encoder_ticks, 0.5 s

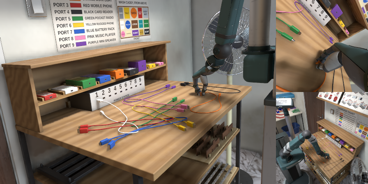R joints -68 47 118 -24 -7, 246 486 796, 9 1 -100, 28 96 3, 5, tips 15 35 125, 24 56 126, 7 55 125. Torso joints 645. Base. Camera -825 7 1117, 75 61 -25, 61 -79 -8
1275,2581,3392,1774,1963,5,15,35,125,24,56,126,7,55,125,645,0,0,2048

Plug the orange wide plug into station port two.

1293,2612,3437,1613,2351,0,16,45,121,23,51,124,6,50,123,645,0,0,2048
